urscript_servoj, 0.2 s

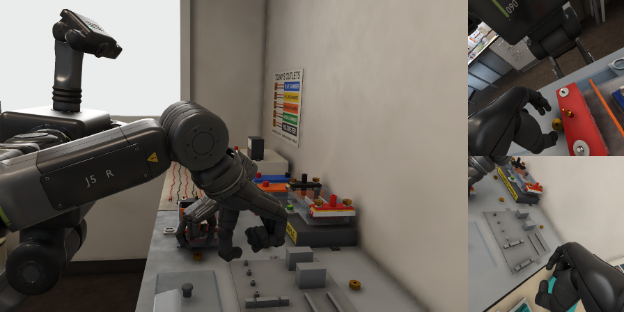R joints 99 93 -76 107 104 -70 -15, 415 -430 193, 0 0 -100, 87 50 0, 10, tips 18 29 106, 18 65 108, 6 44 74, -10 40 66, -21 39 60. L joints 82 6 -81 83 112 -95 -87, 351 -65 49, -1 0 -100, 97 25 0, 38, tips 15 -20 124, 24 -73 125, 6 -73 125, -10 -40 66, -22 -39 60. Torso joints 221. Base. Camera 326 -903 442, 13 97 -19, 99 -13 3
servoj([1.7336, 1.6153, -1.3194, 1.8741, 1.8196, -1.2302, -0.2537]) # right
rq_move(227) # right
set_thumb([0.018, 0.029, 0.106]) # right
set_index([0.018, 0.065, 0.108]) # right
set_middle([0.006, 0.044, 0.074]) # right
set_ring([-0.010, 0.040, 0.066]) # right
set_little([-0.021, 0.039, 0.060]) # right
servoj([1.4320, 0.0973, -1.4071, 1.4456, 1.9582, -1.6576, -1.5143]) # left
rq_move(155) # left
set_thumb([0.015, -0.020, 0.124]) # left
set_index([0.024, -0.073, 0.125]) # left
set_middle([0.006, -0.073, 0.125]) # left
set_ring([-0.010, -0.040, 0.066]) # left
set_little([-0.022, -0.039, 0.060]) # left
set_torso([0.221])
set_base([0.000, 0.000, 0.0000])

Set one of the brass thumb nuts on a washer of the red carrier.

servoj([1.7331, 1.6153, -1.3198, 1.8731, 1.8198, -1.2298, -0.2542]) # right
set_thumb([0.018, 0.028, 0.107]) # right
set_index([0.017, 0.064, 0.108]) # right
set_middle([0.007, 0.044, 0.074]) # right
set_little([-0.021, 0.039, 0.059]) # right
servoj([1.4077, 0.0979, -1.4201, 1.4419, 1.9291, -1.6407, -1.5315]) # left
set_little([-0.021, -0.039, 0.059]) # left
set_base([0.000, 0.000, -0.0001])
